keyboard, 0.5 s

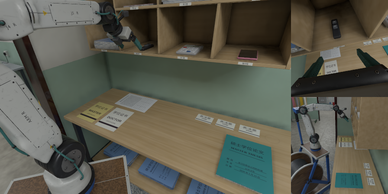R -87 160 849, 38 70 60, 85 0 -53, 106. Camera 1468, -3 48 88, 100 6 0

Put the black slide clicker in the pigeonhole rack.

> a9 s13 z4
